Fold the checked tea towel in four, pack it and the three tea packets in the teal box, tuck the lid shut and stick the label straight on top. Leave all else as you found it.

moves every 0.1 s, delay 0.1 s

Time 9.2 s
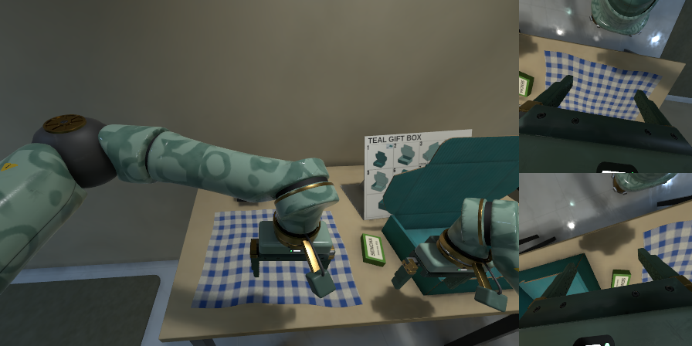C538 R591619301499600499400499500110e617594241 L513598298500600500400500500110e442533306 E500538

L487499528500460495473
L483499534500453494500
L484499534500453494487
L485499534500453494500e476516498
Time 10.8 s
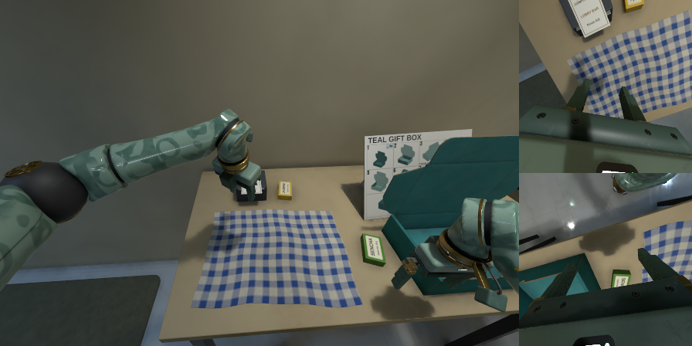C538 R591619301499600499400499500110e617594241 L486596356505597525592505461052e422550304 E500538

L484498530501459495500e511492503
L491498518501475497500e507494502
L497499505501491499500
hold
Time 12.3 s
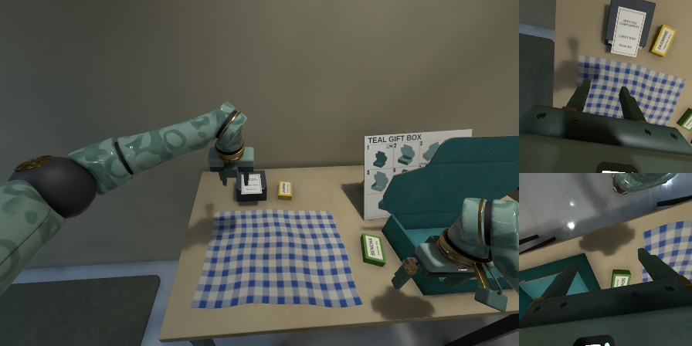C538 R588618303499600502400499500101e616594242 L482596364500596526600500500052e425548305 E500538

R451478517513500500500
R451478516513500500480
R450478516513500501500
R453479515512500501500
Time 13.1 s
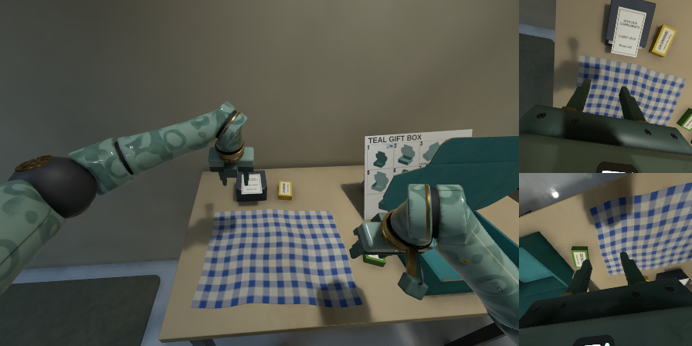C538 R560605312500596527400500500051e608593262 L482596364500596526600500500052e425548305 E500538

hold
R500499501501500499500
R501500503502500498500
R502500506503500497500
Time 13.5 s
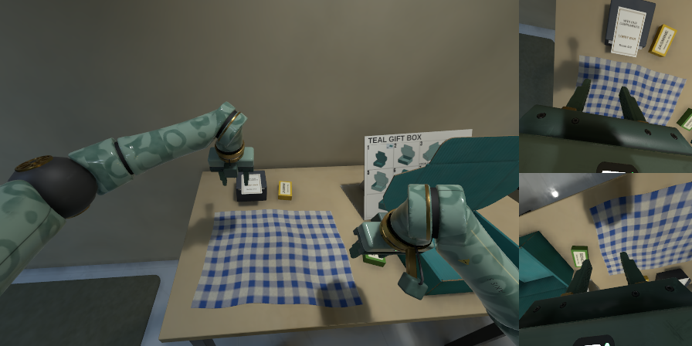C538 R560605313501596528400501500051e608593262 L482596364500596526600500500052e425548305 E500538

R503499509504500496500
R504499512506501495500
R505498516508501493500
R505497518509501491500
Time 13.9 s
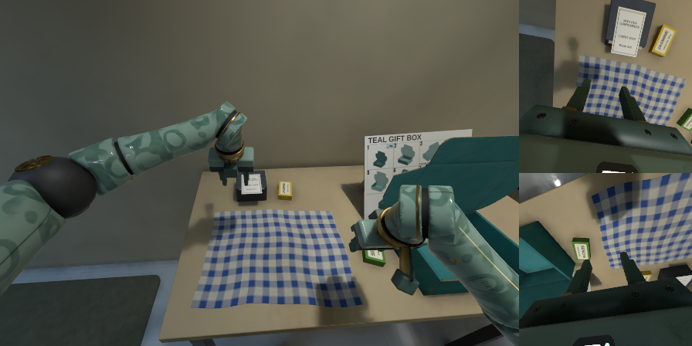C538 R561605318508593536400509501051e607593264 L482596364500596526600500500052e425548305 E500538

R506495521510501489500e495499508
R507493523512501487500e493501508
R508489525514501486500e493500508
R508485525515500484500e493499509
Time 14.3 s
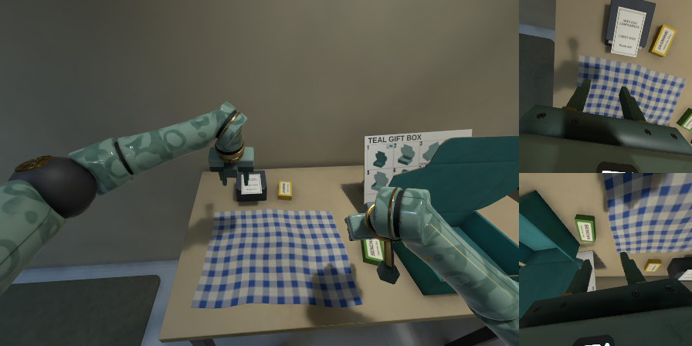C538 R565603328525582551404526505051e605592268 L482596364500596526600500500052e425548305 E500538

R507481526517500482500e492498510
R505476525518500480500e492498511
R503470524519500479500e491497512
R501465521521500477500
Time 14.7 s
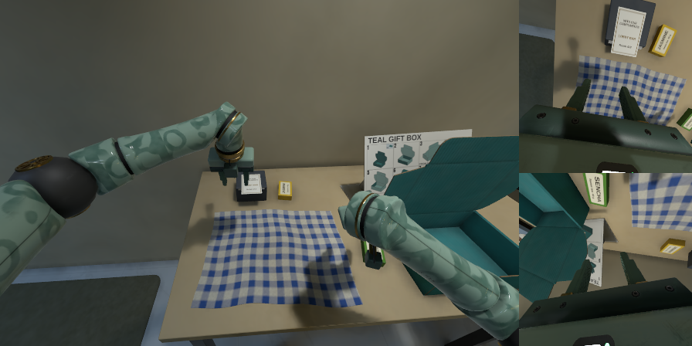C538 R567593340546556569415550516051e601591273 L482596364500596526600500500052e425548305 E500538

R498458517523501475500
R495452511524502473500e491496512
R494447505525503471500e493495511
R495444497526505470500e494497508
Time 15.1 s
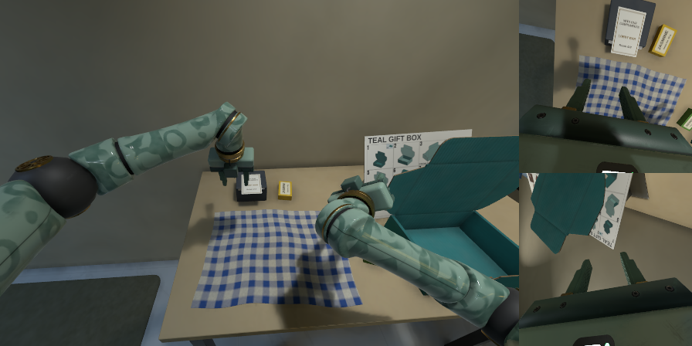C538 R565573345561507579441570539051e597590278 L482596364500596526600500500052e425548305 E500538

R496443487526509468500e496499504
R495443476527513466500e497501501
R491446466527516465500e499503498
R484452457527520465500e499504497
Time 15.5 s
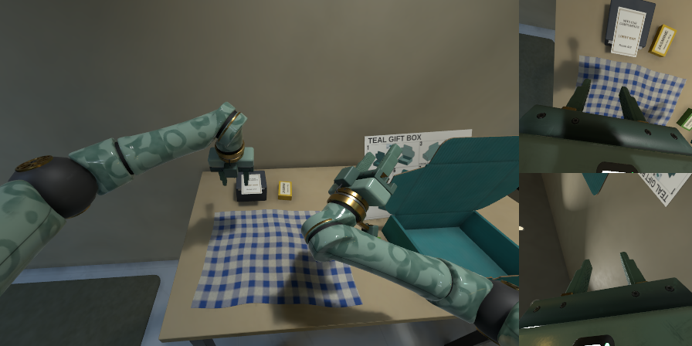C538 R563548336561448559486566573051e596590278 L482596364500596526600500500052e425548305 E500538

R475461450527522465500e499503497
R464471443528524465500e499503497
R455482439529527465500e500503498
R446492437530534465500e501500500
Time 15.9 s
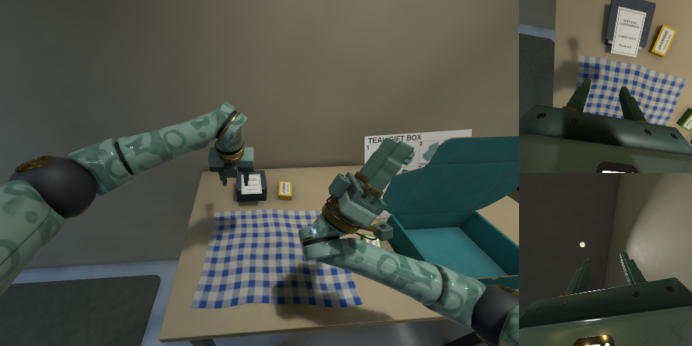C538 R548535313535407510541525588051e595592277 L482596364500596526600500500052e425548305 E500538

R438501437535549465500e505493503
R434510446543565469500e511484507
R436520464551574480500e515476511
R443529484559571491500e516471513
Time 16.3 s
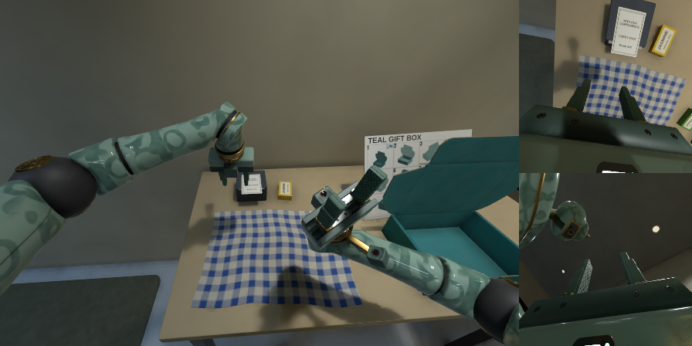C538 R521539290472417451590460517051e598586280 L482596364500596526600500500052e425548305 E500538

R450538494568560497500e515466515
R461546493570540498500e511464516
R475550487564516494500e506463517
R488552483555500489500e502463517
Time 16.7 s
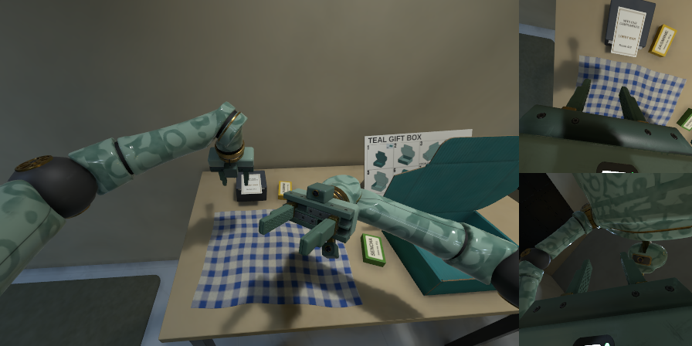C538 R504558286432483428574489433051e602572287 L482596364500596526600500500052e425548305 E500538

R500554485548491486500e500464516
R509553493544488485500e499465514
R515549503541488485500e498466512
R519543512538488485500
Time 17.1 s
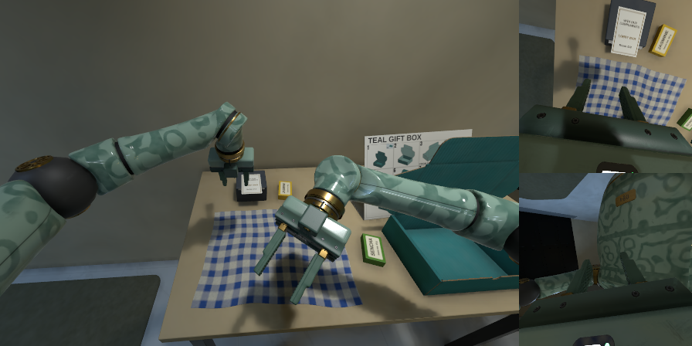C538 R506581283447545428584515447051e602558293 L482596364500596526600500500052e425548305 E500538

R522536519536488486500
R524530524533488487500
R525523528530488487500
R525517529528489487500
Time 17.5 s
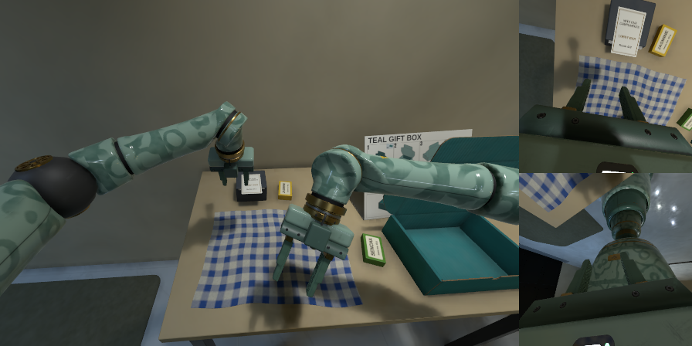C538 R517595293470583453594518472051e601545295 L482596364500596526600500500052e425548305 E500538

R523511529525490489500
R521506528522491490500
R519502526519492490500
R516499523516493491500
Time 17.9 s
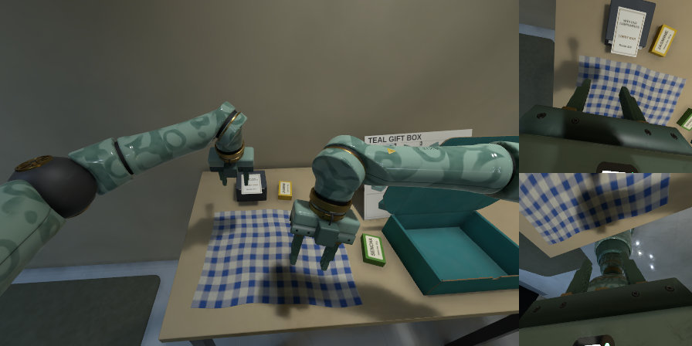C538 R526598305489598481599509491051e601536295 L482596364500596526600500500052e425548305 E500538

R514498520514494493500
R511498516511495495500
R509497512508497496500
R506497508505498497500
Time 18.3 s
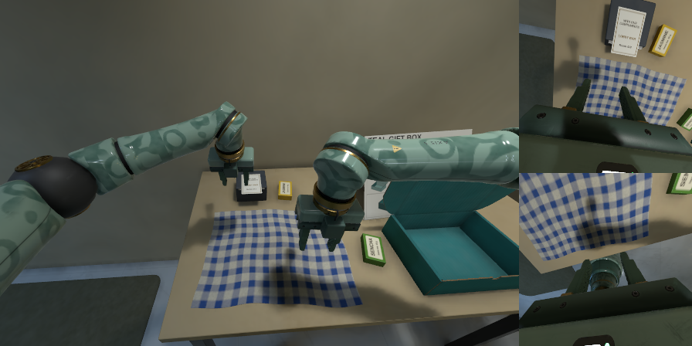C538 R531598313498600497600502499051e601531295 L482596364500596526600500500052e425548305 E500538

R503498504503499498500
hold
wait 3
R499500499
hold
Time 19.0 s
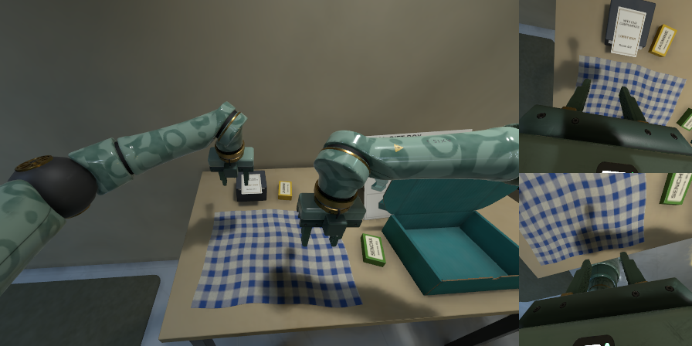C538 R532597314500600500600500500051e601530295 L482596364500596526600500500052e425548305 E500538

hold
R500499499
R500502499e500506501 L500503500
R500509500e502515502 L500510500499500500500e499503503
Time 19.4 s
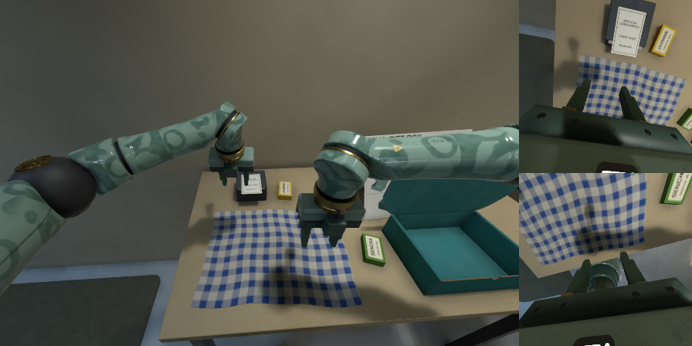C538 R532597314500600500600500500051e601531295 L482596364500596526600500500052e425548305 E500538

R500517500e502524505 L500518500e497508505
R500523500e502530506 L499524501e495514506
R500527500e502532507 L499527501e496519506
R500526499e502530506 L500525499e496519506
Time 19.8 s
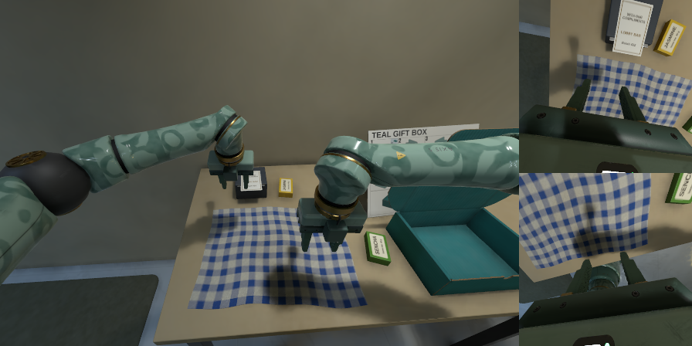C538 R532599311500600500600500500051e602535294 L482598361500597525600500500052e424546304 E500538

R500522499e502526506 L501521499e496517506
R500518500e501524506 L500518500e496516506
R500517500e501523506 L499518499e496516506
R500518499e501523506 L500517499e496516506
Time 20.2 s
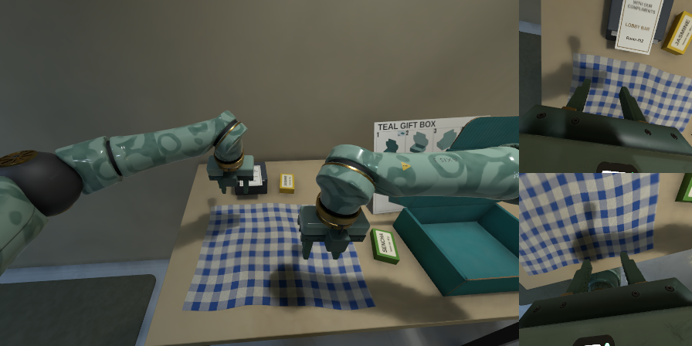C538 R532599307500600500600500500051e603537293 L482598357500597525600500500052e422544303 E500538

R500519499e501524507 L500518499e496516507
R500518500e502525507 L500517499e496516507
R500513499e502523507 L500513499e496513507
R500506498e501516505 L500505499e497505505
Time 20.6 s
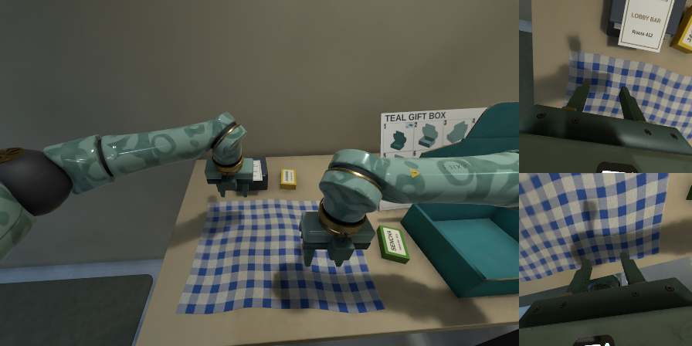C538 R532598302500600500600500500051e603538291 L482597352500597525600500500052e420542301 E500538

L500500499501500500500
R500499499
hold
hold
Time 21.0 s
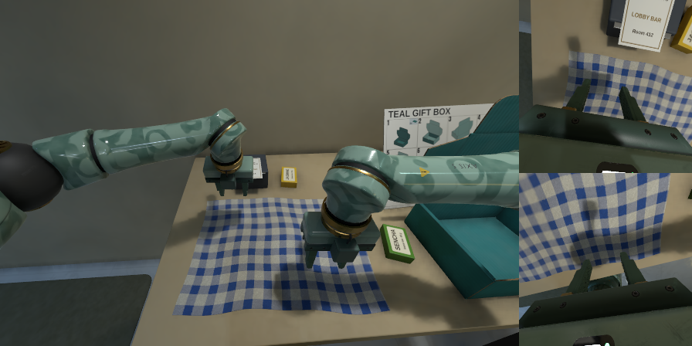C538 R532596302500600500600500500051e604538291 L482595352500596526600500500052e419540301 E500538

R497502500 L503501500
R481507500 L519505499
R463514500 L536509499
R455518500 L544512500
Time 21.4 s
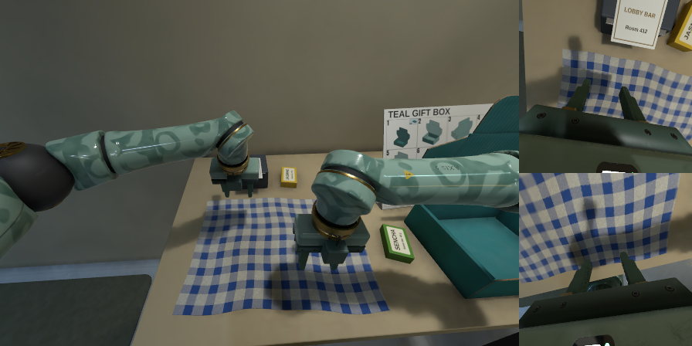C538 R524600302500600500600500500051e596540296 L490597352500597526600500500052e426541303 E500538

R457517500 L546512500
R473510500 L546511499500500500500
R490503499 L543510499
R499500499 L528507498
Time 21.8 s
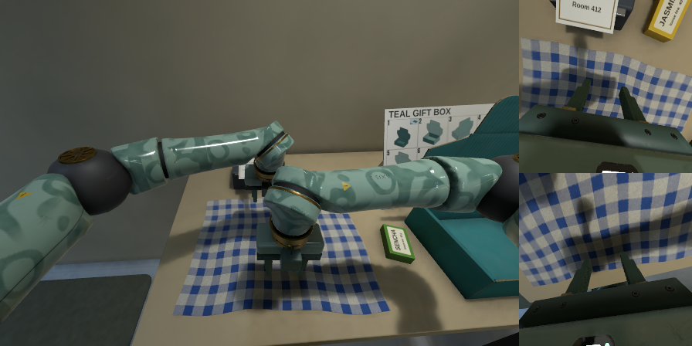C538 R512604302500600500600500500051e584544300 L509602352499597525600501500052e446544303 E500538

L510502499
hold
hold
hold
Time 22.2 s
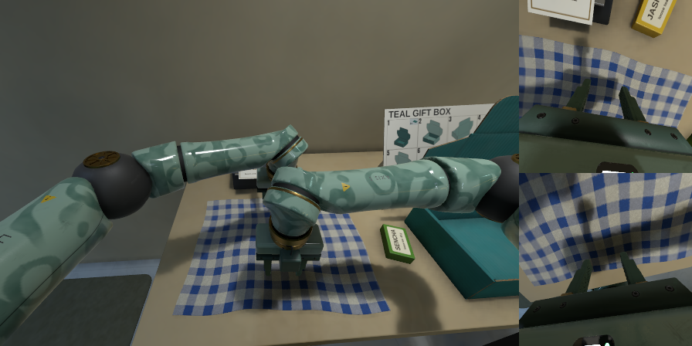C538 R512604302500600500600500500051e584544300 L512603352500597526600500500052e449545303 E500538

hold
R500516500 L499516499
R500530499 L500530498
R500527499 L501528499
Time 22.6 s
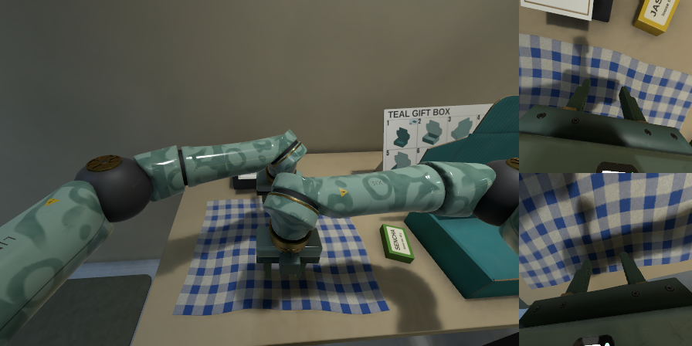C538 R512611302500600500600500500051e584548300 L512609351500597525600500500052e449549303 E500538

R501516499 L500516499
R500511499501500500500 L499510499
R500509500 L499508499
R500505500 L500505500
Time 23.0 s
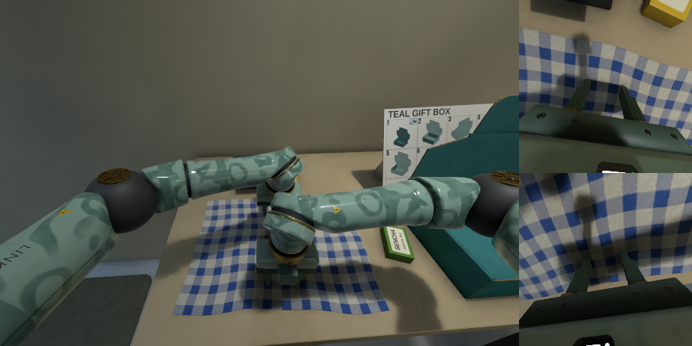C538 R512617302500600500600500500052e584552300 L512615351500597526600500500052e449552302 E500538

hold
hold
R500504500 L500504500
R500506500 L500506500
R500507500
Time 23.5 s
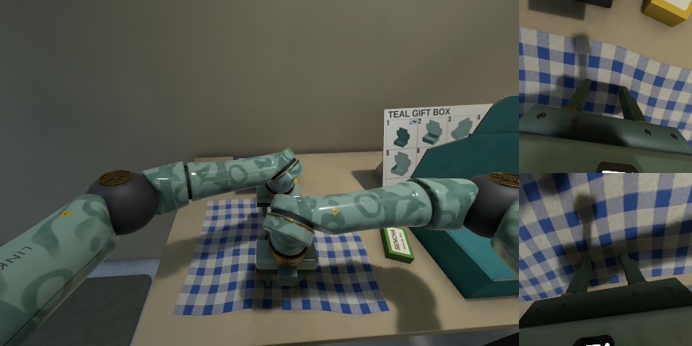C538 R512617302500600500600500500052e584552300 L512616352500597526600500500052e449553303 E500538

hold
hold
R500507500500499500490 L500506500499500501490
R500507500500499500490 L500506500499499501490
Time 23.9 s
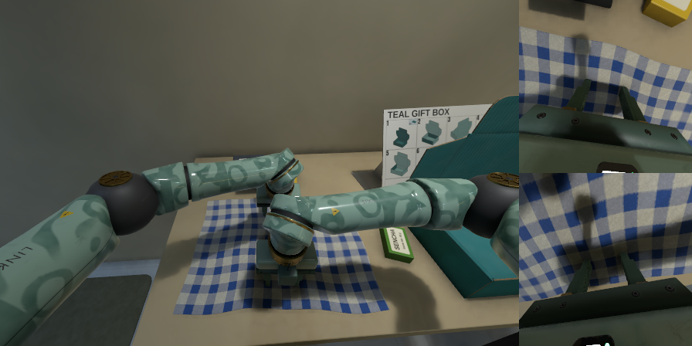C538 R512617302500600501600500501043e583552300 L512616352500597526600499500042e449553303 E500538

R500507500500500500490 L499506500499500501490
R501507500499501500490 L499506500500501500490
R501507500499500500490 L499506500500500500490
R501507500500499500490 L499506500499499501490
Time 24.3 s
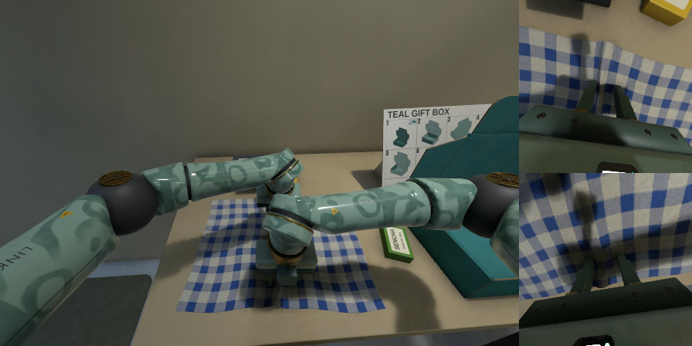C538 R512617302500600500600500500042e584552300 L512616352501597526600499500022e449553303 E500538

R501507500500500500500 L499506501499500501490
R501507500500501500490 L499506501500501501490
R500507500500500500490 L498506501500500501493
R500507500500499500490 L498506501499499501493
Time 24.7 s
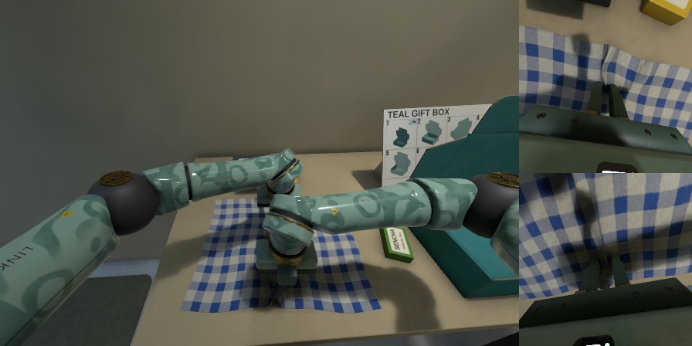C538 R512617302500600501600500500022e583552300 L512616352500597526600500500003e449553303 E500538

R501507500500499500490 L498506501499499500495
R501507500499500500493
R501507500499500500493
hold
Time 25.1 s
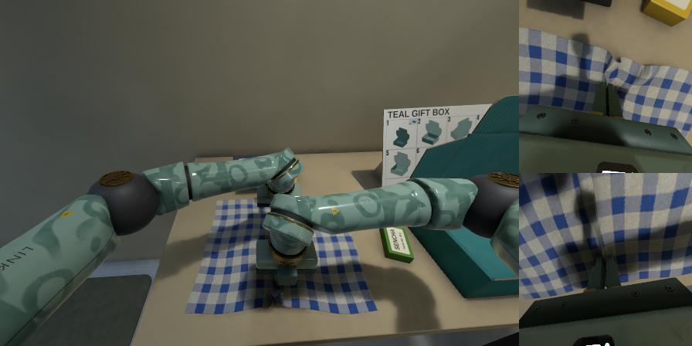C538 R512617302500600500600500501005e584552300 L512616352501597526600499501002e449553303 E500538

hold
R502495500 L500494501500500501500
R504483500500501500500 L502482501
R506470500500501501495 L506469500500501499500
R509463498500501502500 L509463498500501497500
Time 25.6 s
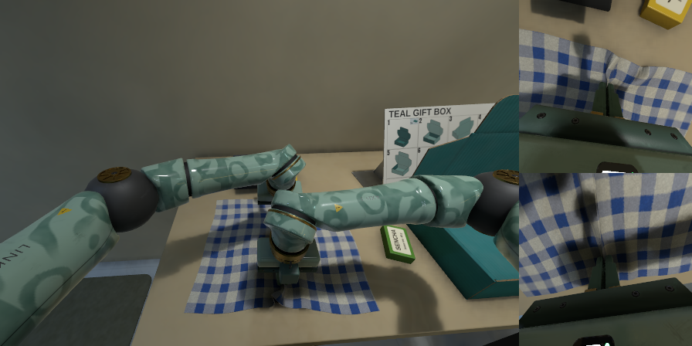C538 R513612301500600500600500500002e586547299 L513610351500597525600500501002e450548302 E500538

R514457499500500503500 L514456500500500495500
R518452500500500504500 L519451500500500494500
R520449499500500504500 L521447500500500493500
R520448498500500505500 L521447499500500492500
